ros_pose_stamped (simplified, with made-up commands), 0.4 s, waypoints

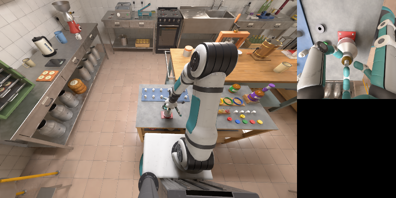R 445 15 120, 0 0 -100, -62 79 0, 39, tips 0 -27 132, 109 -35 133, 16 22 132, -16 22 133, -112 -37 129. Base. Camera 13 189 929, 55 2 -83, 3 -100 0
pose: {position: {x: 0.4451, y: 0.0146, z: 0.1203}, orientation: {x: 0.326, y: -0.945, z: -0.002, w: 0.000}}
gripper: {position: 0.0388}
thumb: {thumb_x: 0.0000, thumb_y: -0.0273, thumb_z: 0.1322}
index: {index_x: 0.1088, index_y: -0.0351, index_z: 0.1330}
middle: {middle_x: 0.0161, middle_y: 0.0221, middle_z: 0.1325}
ring: {ring_x: -0.0162, ring_y: 0.0224, ring_z: 0.1328}
little: {little_x: -0.1122, little_y: -0.0365, little_z: 0.1294}
base: {forward: 0.0000, left: 0.0000, turn_left: 0.000}

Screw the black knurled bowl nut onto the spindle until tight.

pose: {position: {x: 0.4448, y: 0.0147, z: 0.1556}, orientation: {x: 0.326, y: -0.945, z: -0.002, w: 0.000}}
gripper: {position: 0.0389}
thumb: {thumb_x: 0.0000, thumb_y: -0.0272, thumb_z: 0.1322}
index: {index_x: 0.1133, index_y: -0.0371, index_z: 0.1285}
middle: {middle_x: 0.0165, middle_y: 0.0220, middle_z: 0.1325}
ring: {ring_x: -0.0161, ring_y: 0.0221, ring_z: 0.1328}
little: {little_x: -0.1126, little_y: -0.0364, little_z: 0.1295}
base: {forward: 0.0001, left: 0.0000, turn_left: 0.000}
